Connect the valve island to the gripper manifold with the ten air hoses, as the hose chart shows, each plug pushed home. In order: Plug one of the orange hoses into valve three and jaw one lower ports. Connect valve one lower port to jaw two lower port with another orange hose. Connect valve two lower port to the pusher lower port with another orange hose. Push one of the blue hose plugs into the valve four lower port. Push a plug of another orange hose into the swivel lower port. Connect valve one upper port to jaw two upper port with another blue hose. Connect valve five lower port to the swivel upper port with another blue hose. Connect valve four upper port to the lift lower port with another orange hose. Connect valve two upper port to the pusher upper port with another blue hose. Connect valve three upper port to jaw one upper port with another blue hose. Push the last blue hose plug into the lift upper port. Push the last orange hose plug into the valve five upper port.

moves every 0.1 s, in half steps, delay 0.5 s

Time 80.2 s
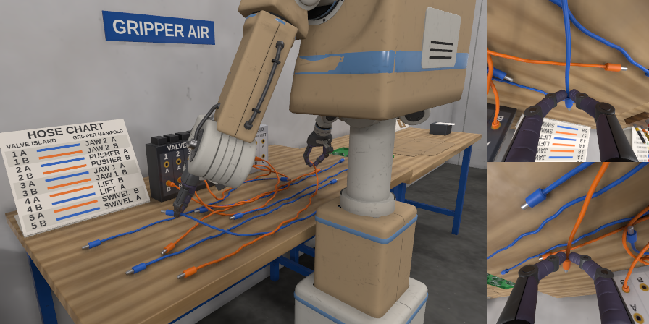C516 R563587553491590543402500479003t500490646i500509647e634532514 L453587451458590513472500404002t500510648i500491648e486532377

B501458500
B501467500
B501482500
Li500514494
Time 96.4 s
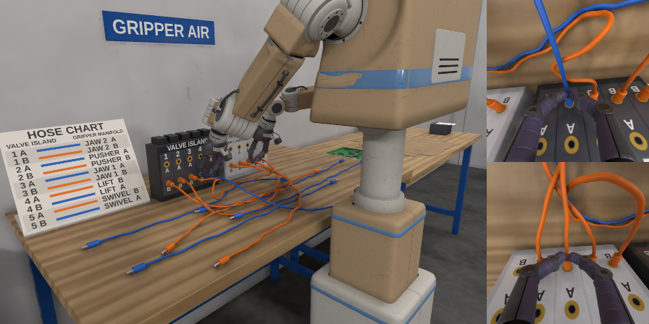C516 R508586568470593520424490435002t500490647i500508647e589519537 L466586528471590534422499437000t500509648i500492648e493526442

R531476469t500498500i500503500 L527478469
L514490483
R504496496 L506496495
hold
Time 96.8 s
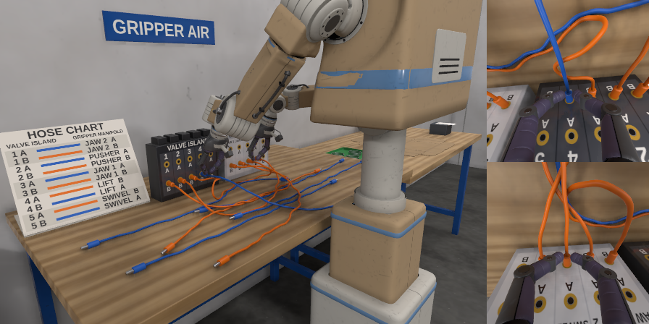C516 R510582566470593520424490435014t500483646i500514646e590520537 L467582527472590534422499437015t500517646i500486646e494526442

hold
hold
hold
R506496495 L504494496
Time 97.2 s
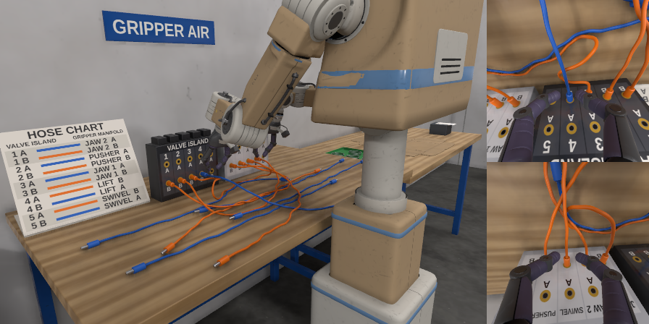C516 R514578562470593520424490435024t500479646i500520646e594525534 L471578522472590534422499437024t500521646i500480646e497531438

hold
hold
hold
B500503500
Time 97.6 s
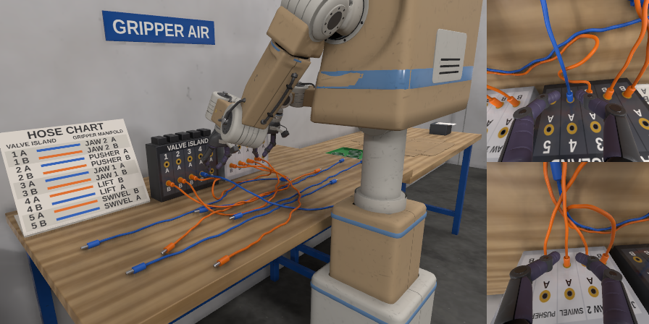C516 R514578562470593520424490435024t500479646i500520646e594525534 L471578522472590533422499437024t500521646i500480646e497531438

B500511500
B500524500
B500536500
B500547500
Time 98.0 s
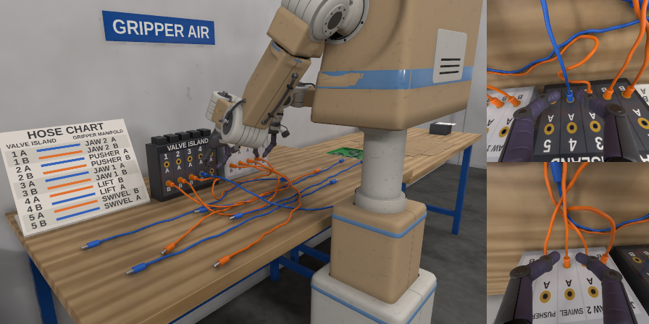C516 R514578562470593520424490435024t500479646i500520646e594526534 L471578522472590533422499437024t500521646i500480646e497531438

B500556500
B499561500
B499565500
R504496500 B500565500
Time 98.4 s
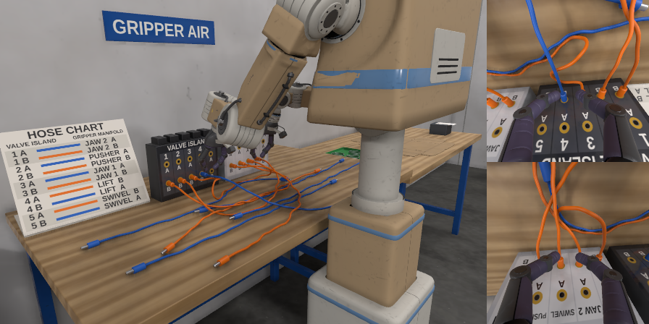C516 R510579558470593520424489435024t500479646i500520646e590526530 L467578518472590533422499437024t500521646i500480646e494531435

B500562500
B500556500
B500550500
B500540500
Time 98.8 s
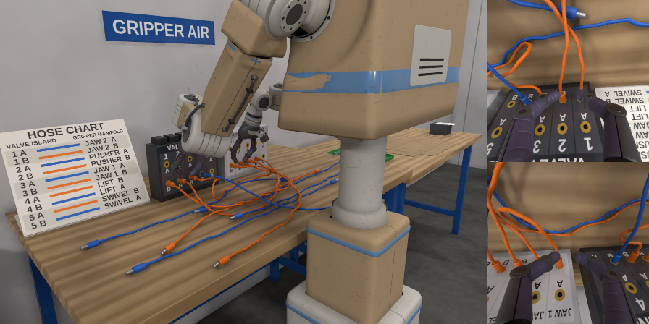C516 R492578540470593520424490435024t500479646i500520646e574525515 L448578501472590533422499437024t500521646i500480646e477531419

B499528500
B500514500
hold
hold
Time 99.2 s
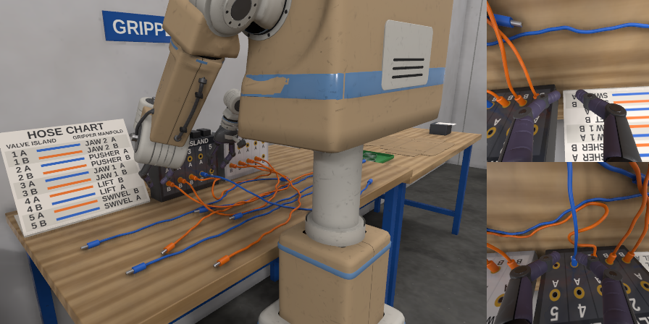C516 R473578523470593520424490435024t500479646i500520646e554525498 L430578484473590534422500437024t500521646i500480646e458531402

hold
hold
hold
hold
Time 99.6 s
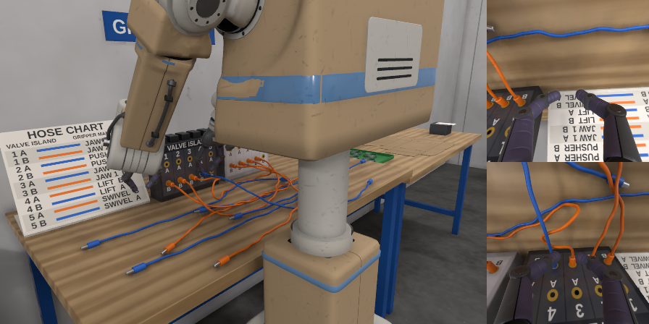C516 R465578517470593520424490435024t500480646i500520646e546526489 L422578477473590534422500437024t500521646i500480646e449531394

hold
L502496496
L492498479
L482502459500496500500
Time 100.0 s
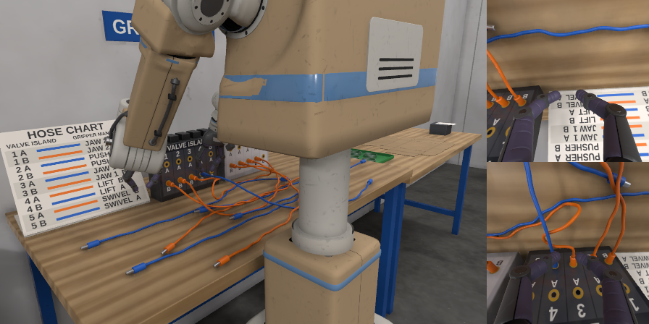C516 R466578517470593520424490435024t500480646i500520646e545525489 L423578477472590533422499437024t500521646i500480646e448531393

L475504450499480494500
L473502448499460488500
L480502456499450486500
L485502463499446486500
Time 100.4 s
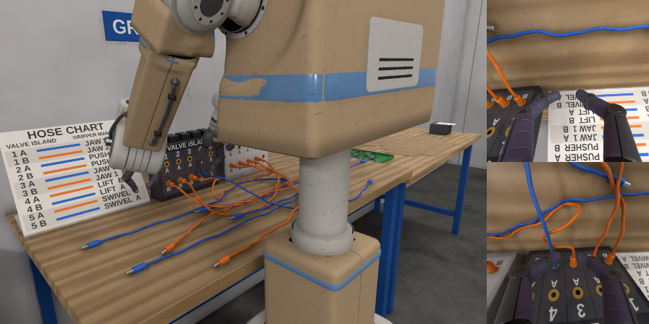C516 R466578517470593520424490435024t500480646i500520646e545525489 L422578477472590534422499437024t500521646i500480646e449531393

L485500467499446486500
L485500467499446486500
L485500469499446486500
L487500471497446486500
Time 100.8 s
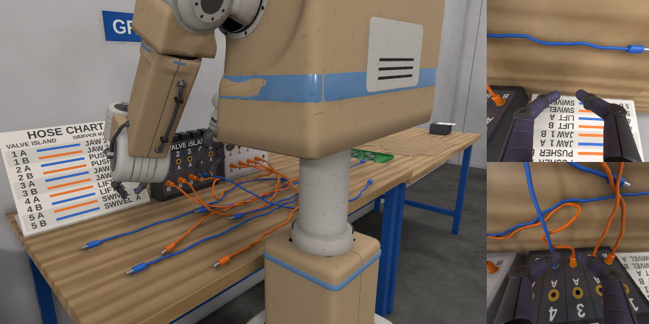C516 R466578517470593520424490435024t500480646i500520646e545525489 L417579466472592528436504423024t500521646i500480646e450534389

L487498471497446488500
L485500471499446488500
L483500469499446486500
L485498469499446486500
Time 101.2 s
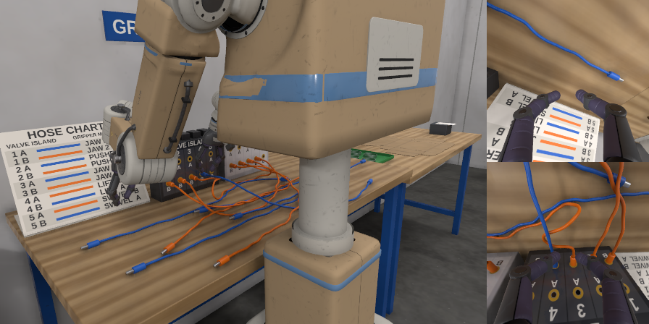C516 R466578517470593520424490435024t500480646i500520646e545525489 L413580459474595516472508404024t500521646i500480646e453535389

L485498467499446486500
L483500465499446486500
L480502462499448486500
L478502454499450488500
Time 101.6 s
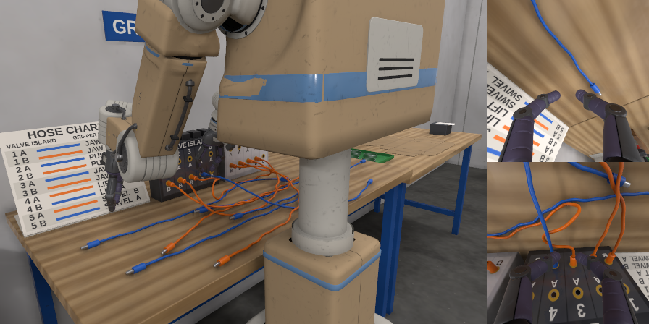C516 R466578517470593520424490435024t500480646i500520646e545525489 L410581453480598505513508401024t500521646i500480646e453534391

L478502456499468492500
L482500461500486496500
L492498479
L499498492
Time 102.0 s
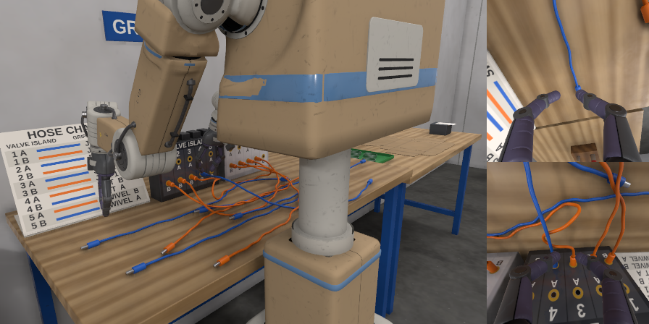C516 R466578517470593520424490435024t500480646i500520646e545525489 L406582446490600498551503414024t500521646i500480646e452533392

L502498498498500502500
hold
hold
L504496500
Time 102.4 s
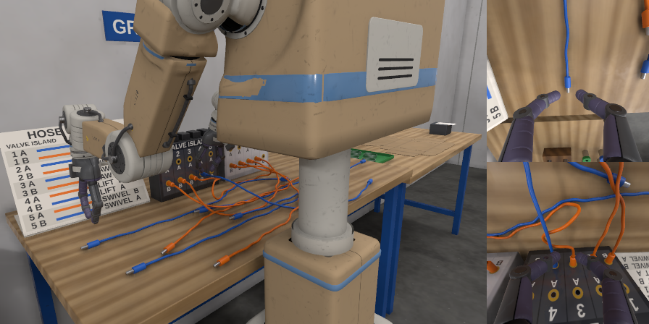C516 R466578517470593520424490435024t500480646i500520646e545526489 L401582437497600497568500427024t500521646i500480646e450533390

hold
R504502498 L504502500
R504514498e496512504 L502514500e494514505
R502528500e495526507 L502528498e494530503
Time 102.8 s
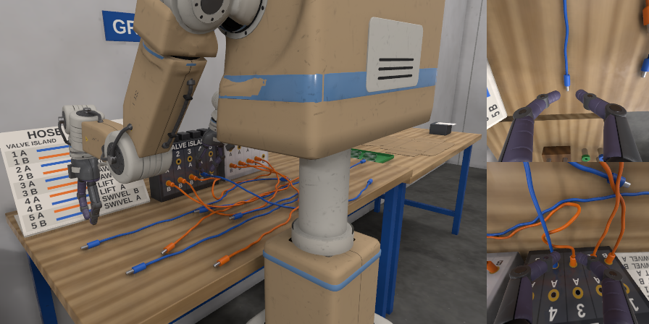C516 R466578517470593520424490435024t500480646i500520646e545525489 L401583437496600496568500427024t500521646i500480646e450533390

R502534500e495532507 L502532498e496536502
R502520500e497520506 L502520500e496524502
R504508498 Le496510502
hold
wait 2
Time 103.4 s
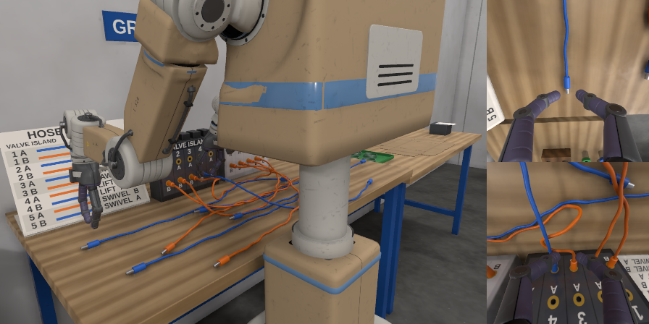C516 R466582517470593520424490435024t500480646i500520646e545529490 L401587437496600496568500426024t500521646i500480646e450537390

L509508507491500509500t500498500i500501500
L515518515482500520500t500498499i500503499
L517522514476500526500t500494498i500509497
L515522513476500526500t500498500i500502500
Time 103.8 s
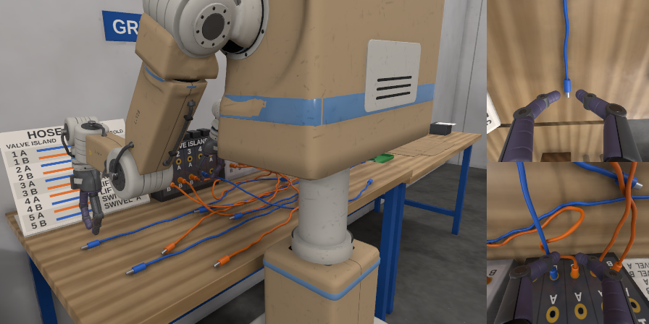C516 R466585517470593520424490435023t500480646i500520646e545532490 L401589437496600496568500426024t500521646i500480646e450541389

L511524509482500522500t500495499i500507498
L507524505487500515500t500501501i500499501
L504522500t500495499i500508498
L504514498t500498501i500500502
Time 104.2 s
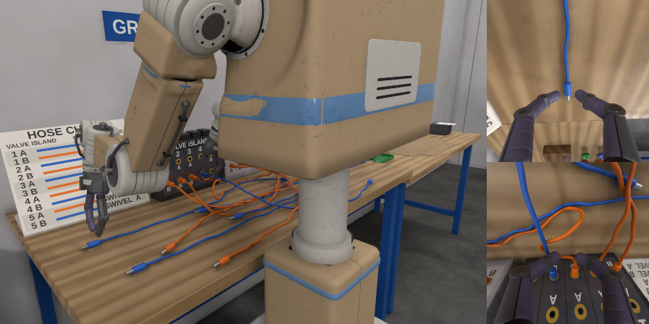C516 R466585517470593520424490435023t500480646i500520646e545532490 L403592439487598487568499426021t500519645i500482646e448540389

L504506498i500501502
L504500500500500500500t500498501i500500502
Lt500497501i500503501
Lt500496500i500504500
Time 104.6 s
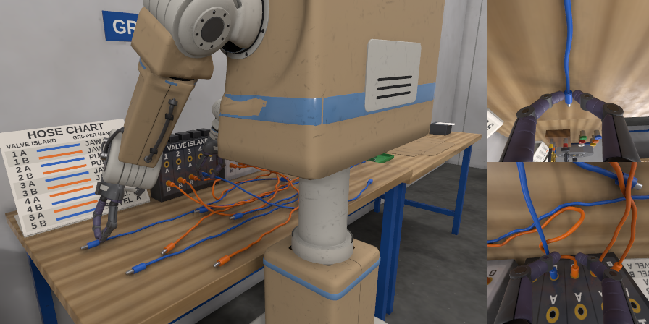C516 R466585517470593520424490435023t500480646i500520646e545532490 L404598440473593474568500427012t500515645i500487645e446537392

L502500498t500495500i500505500
Lt500495500i500505500
Lt500496499i500505498
Lt500493497i500510496
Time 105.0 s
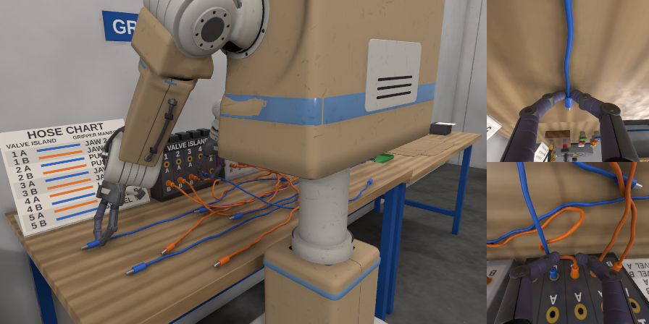C516 R466585517470593520424490435023t500480646i500520646e545532490 L404600440473593474568500427007t500513646i500489646e446537392

Lt500492496i500511495
Lt500492497
Li500510496
hold
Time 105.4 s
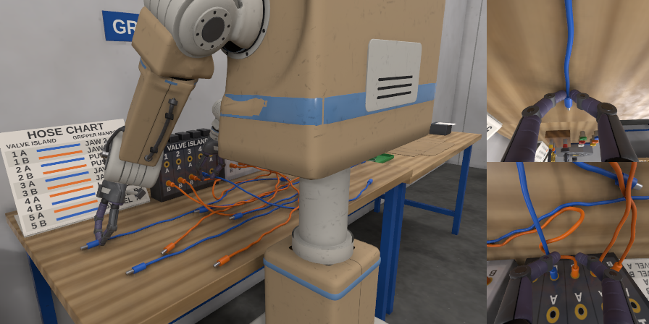C516 R466585517470593520424490435023t500480646i500520646e545532490 L404599441473593474568500427004t500510647i500490648e446537393

R502494498 L502498498
R506482495t500499499 L500488496
R513468491500502500500 L495476492
R528462493498512498500t500499500 L488464481
R542466502496524498500t500500501 L483460467
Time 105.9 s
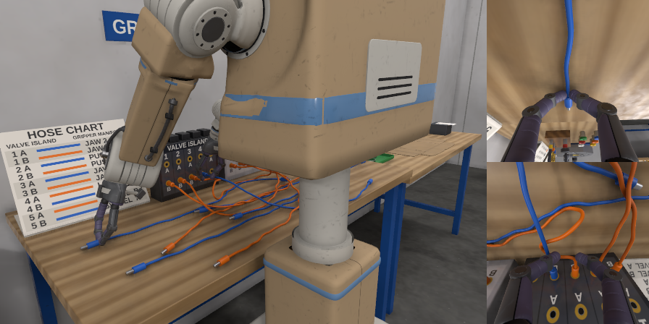C516 R466585517470593520424490435023t500480646i500520646e545532490 L404599440473593474568500427002t500510646i500491647e446537393

R545478508494536497500 L474466456498502502500
R539490510491546495500t500501500 L467476447496504504500
R533496513491552493500 L464480441496506504500
R531498511491552493500 L466482441494506505500
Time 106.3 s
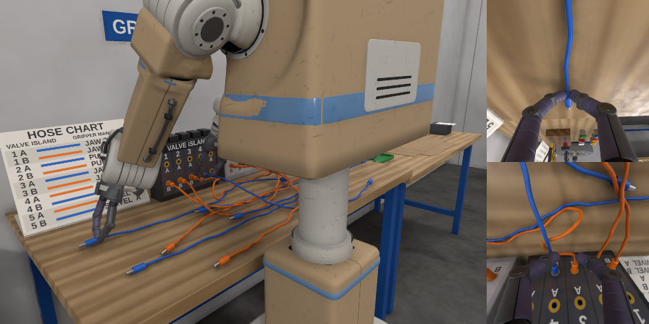C516 R467581516470593520423490436024t500479645i500520646e545533488 L403597440473593475568500427002t500510647i500491647e446537392

R529498511493550493500 L464482441494506505500
R529500511493550495500 L464482439496506504500
R529502511491552495500 L466482439496506504500
R531504511491552495500 L464482439496504504500
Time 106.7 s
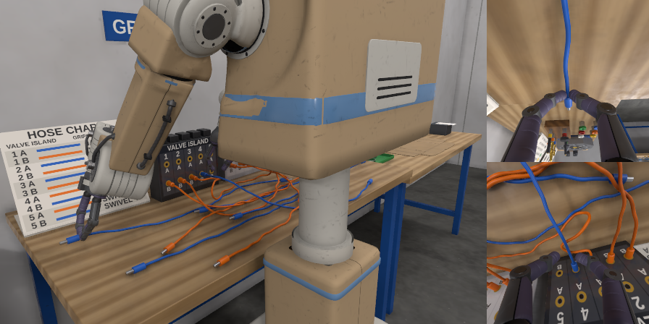C516 R476578518479595522408489461024t500479646i500520646e545536482 L397590430471592474566500425002t500510647i500491647e443539384

R529508511493550495500 L465484443496504504500
R529514511493550495500 L467484443496504504500
R529524511491548495500 L469482445496502504500
R529532509491544495500 L473484450
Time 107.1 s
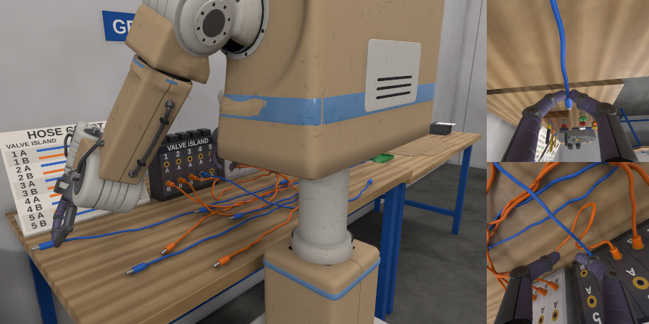C516 R482578521492597522400492499023t500480646i500520646e544536482 L389587417467590473563500422002t500510647i500491647e441541374

R525532508496526496500 L480486462
R519524506500508500500 L485490473
R512514501 L493492485
hold
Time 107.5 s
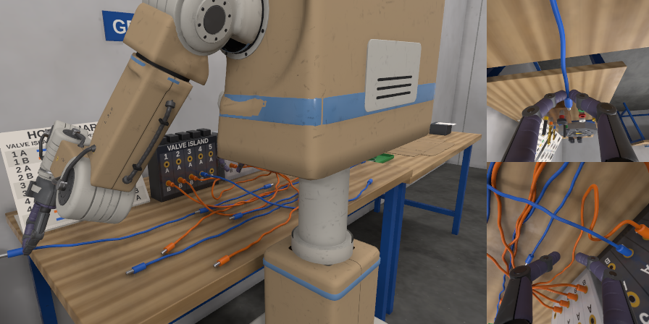C516 R488581523503599517407497536023t500480646i500520646e544535484 L381584405464589472560500420002t500510647i500491647e440541366

R502498500
hold
L504498500500502500500
hold
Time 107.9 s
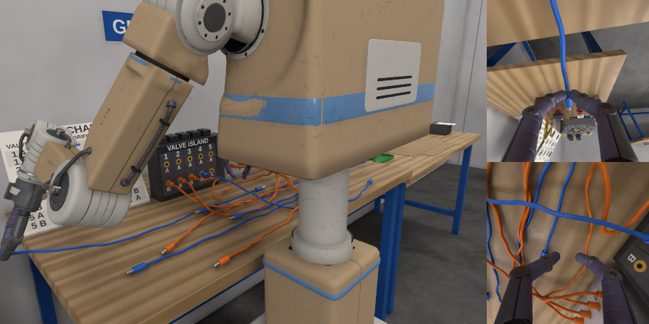C516 R492588525508599513414500551023t500480646i500520646e546535486 L376582397463589472560500420002t500510647i500491647e439541361

L504496500
hold
hold
hold
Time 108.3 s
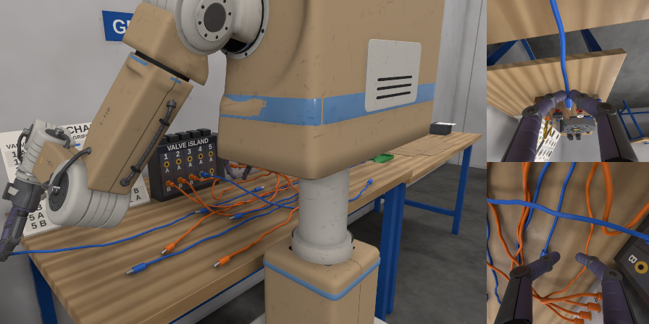C516 R492588525508599513414500550023t500480646i500520646e546535486 L376582397463588472560500420002t500510647i500491647e439541361

hold
R502498500
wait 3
R522498500
R540498500498504500500
R548500500496516504500
R544502500493528507500
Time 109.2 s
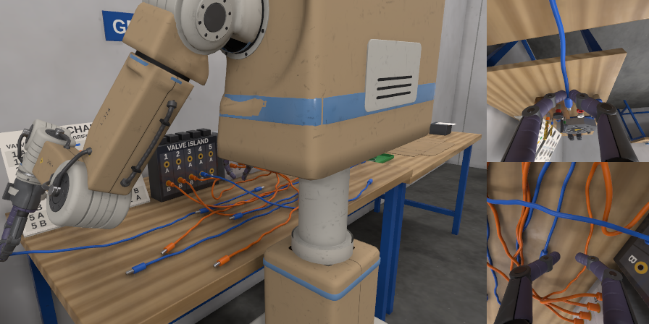C516 R492588525508599513413500550023t500480646i500520646e546535486 L376582397463589472560500420002t500510647i500491647e440541361

R538502501491538507500
R534502501489540507500
R534502499494526505500
R532502499
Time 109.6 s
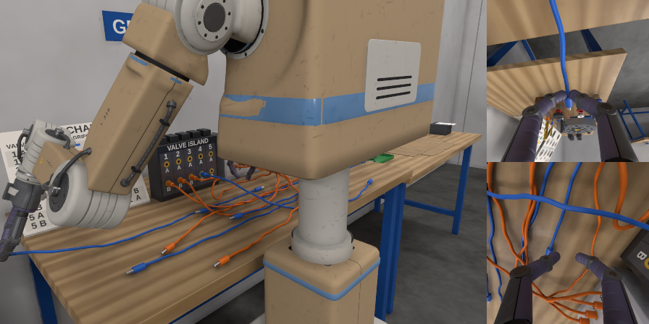C516 R497588525507599512415500552023t500480646i500520646e548537484 L376582397463589472560500420002t500510647i500491647e440541361

R522500500
hold
R504498500
hold
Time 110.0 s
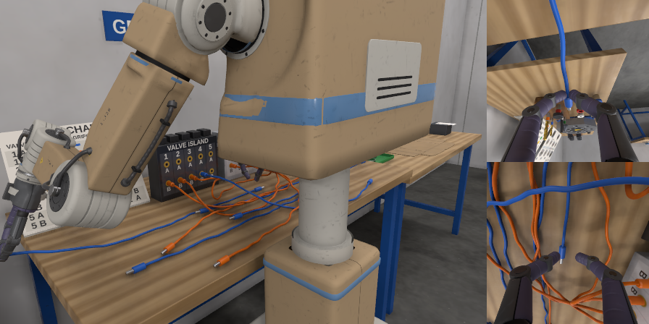C516 R504589525504600503431500573023t500480646i500520646e552541481 L376582397463589472560500420002t500510647i500491647e440541361

hold
R493506493507500491500
R487516487518500480500t500504499i500494499
R487522485524500474500t500503500i500497500
R491524487524500474500t500504499i500493498
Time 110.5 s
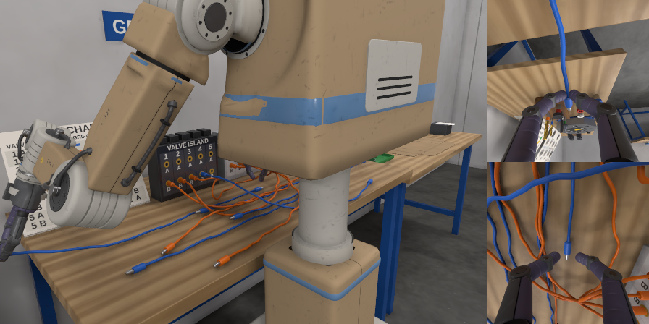C516 R508590525504600504433500574023t500480646i500520646e554543479 L376582397463589472560500420002t500510647i500491647e440541361

R493526491518500480500t500499500i500501500
R497524494513500487500t500500501i500501501
R500520498507498493500t500499501
R502514500t500504501i500497501
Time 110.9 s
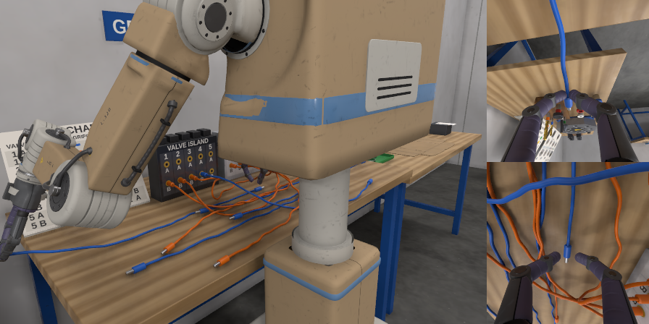C516 R506592524514598512432500574020t500481645i500518646e555543481 L376582397463589472560500420002t500510647i500491647e440541361

R504508500t500505500i500495500
Rt500506500i500494500
Rt500506500i500494500
Rt500506500i500495500
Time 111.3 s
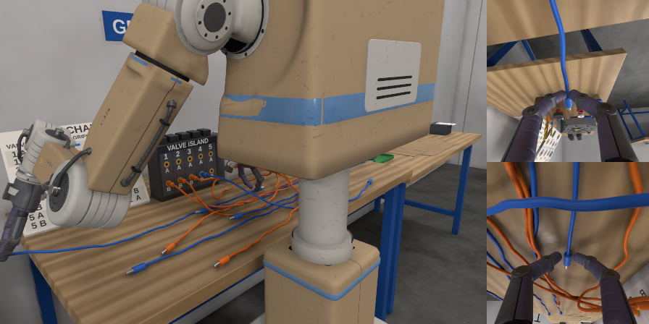C516 R504598522528593525432500574018t500482646i500517646e552539486 L376582397463589472560500420002t500510647i500491647e440541361

Rt500506500i500494500
Rt500502499i500498499
Rt500507497i500490496
Rt500509496i500489495
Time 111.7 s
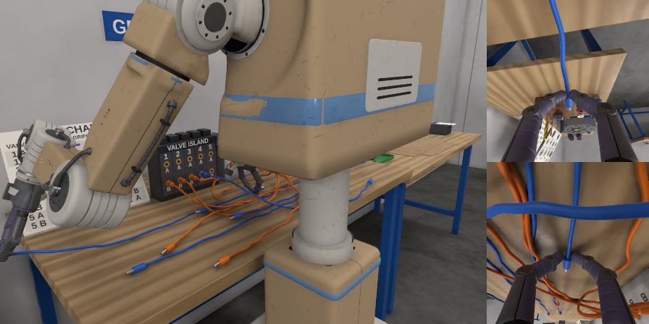C516 R505599522527593525432500573009t500487646i500512647e552539486 L376582397463589472560500420002t500510647i500491647e440541361

hold
hold
Rt500508497
hold
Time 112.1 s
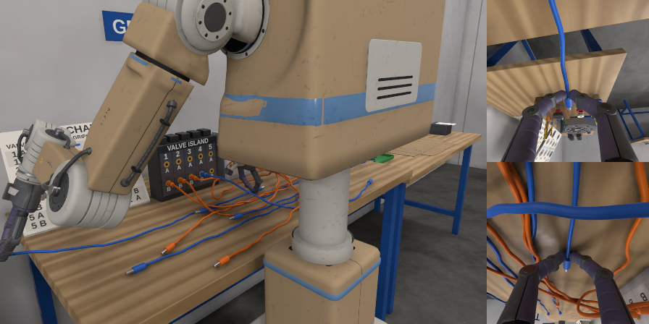C516 R504599522527593525432500573004t500489647i500510647e552539486 L376582397463589472560500420002t500510647i500491647e439541361

hold
hold
hold
hold
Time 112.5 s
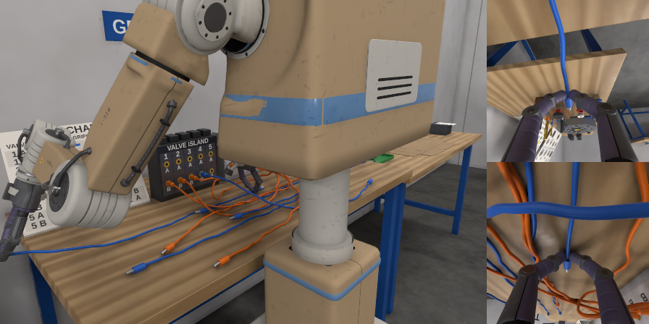C516 R504599522527593525432500573003t500490646i500509647e552539486 L376582397463589472560500420002t500510647i500491647e439541361

hold
hold
hold
hold
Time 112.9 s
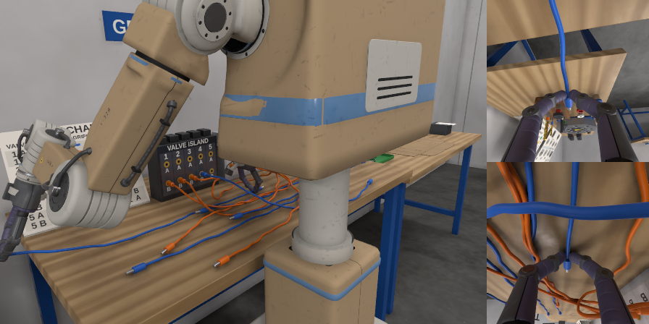C516 R504599522527593525432500573003t500490646i500509647e552539486 L376582397463589472560500420002t500510647i500491647e439541361

hold
hold
hold
hold
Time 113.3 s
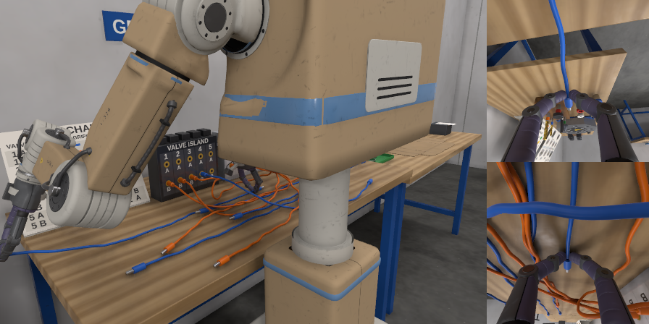C516 R504599522527593525432500573003t500490646i500509647e552539486 L376582397463589472560500420002t500510647i500491647e439541361

hold
R502484500 L515496515
R502468500500498500500 L531496531500502500500
R502460498500486500500 L546496546500514500500
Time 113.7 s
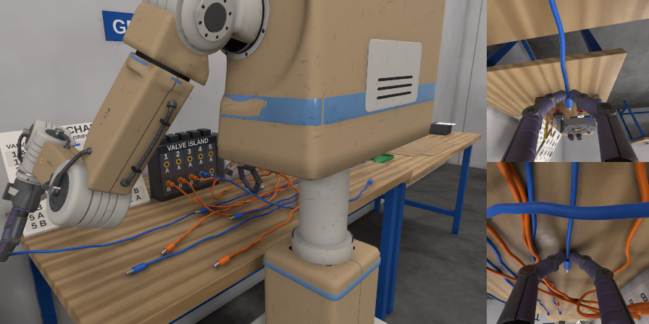C516 R504599522527593525432500573003t500490646i500509647e552539486 L376582397463589472560500420002t500510647i500491647e439541361

R502460496502474500500 L557496555500530500500
R502466496504460500500 L564496562500544498500
R502476498504452498500 L564496562502550498500
R500480498502450498500 L562498561502554498500
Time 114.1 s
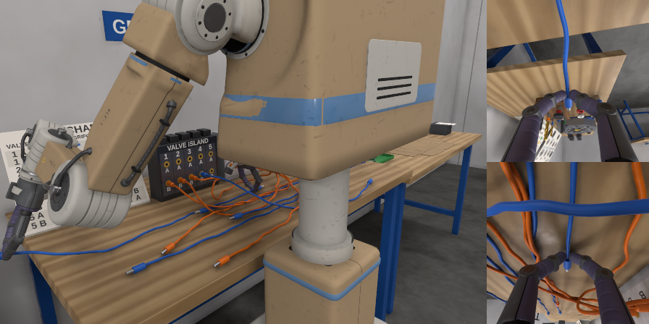C516 R504597522527593525432500573003t500490647i500509647e552539486 L378582399463589472560500420002t500510647i500491647e440541361

R500482498502450498500 L557496557500554498500
R500484498504448500500 L558498559500556498500
R498484498504448500500e517510492 L558496561502554498500
R498484496504448500500e513508489 L564496566502550498500
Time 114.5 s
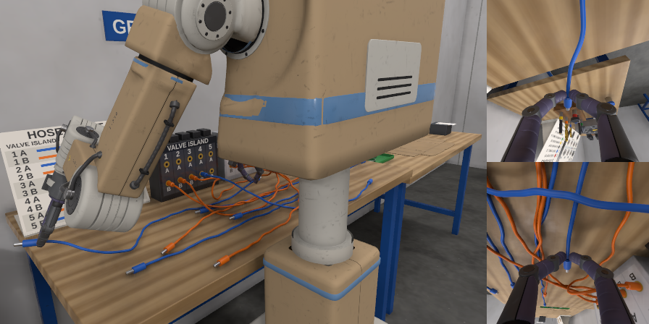C516 R504590522521592532417499556003t500490647i500509647e555541485 L389582412458589482538499408002t500510647i500491647e444544363

R494482497504450498500e511508491 L566498568502544498500
R492480499502456498500e507506493 L558498561502528498500
R490478499502464500500e499502492 L547496548
R494484497502480500500 L526496526
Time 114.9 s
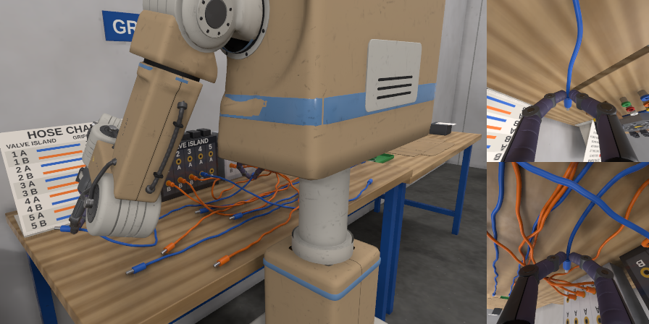C516 R503587522508591540402499521003t500490647i500509647e560544483 L401582425455589500498499400002t500510647i500491647e450547364

L511498509500500500500
hold
hold
hold
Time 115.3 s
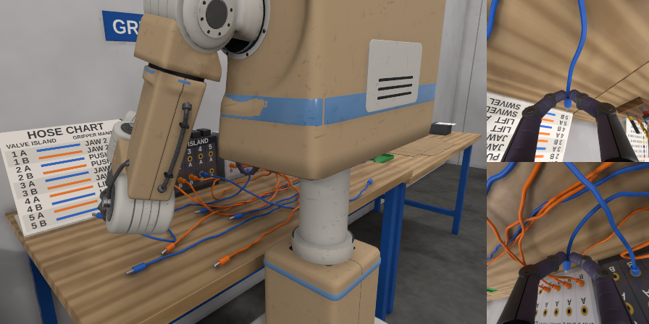C516 R501583522494590542401500486003t500490647i500509647e563546481 L414582439458590512472500404002t500510647i500491647e454549368

hold
hold
L500498498
hold
